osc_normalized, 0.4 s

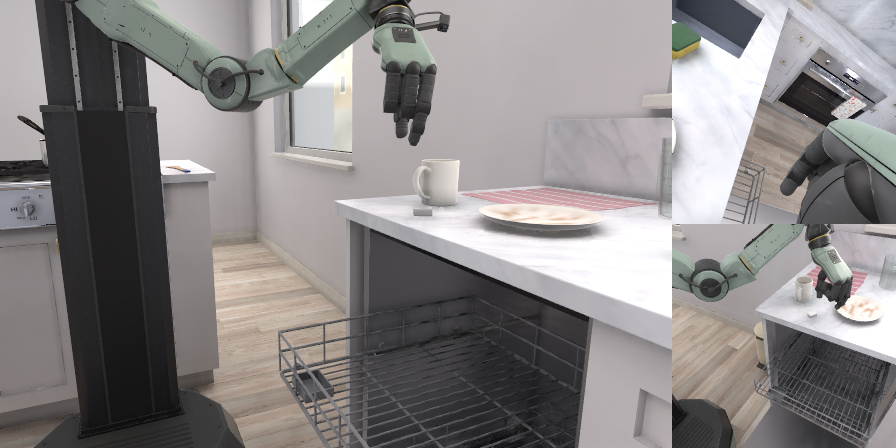R 606 462 1076, -12 0 -99, 95 -30 -11, 36, tips 20 17 149, 20 91 150, 8 53 90, -13 48 80. Camera 1250 48 1082, -89 40 -20, 41 91 0

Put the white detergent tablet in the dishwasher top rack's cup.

[-0.266, 0.349, -0.328, -0.073, -0.043, -0.184, 0.57, -0.007, 0.005, 0.000, 0.001, -0.028, 0.000, 0.000, -0.002, 0.009, -0.001, 0.000, -0.010]
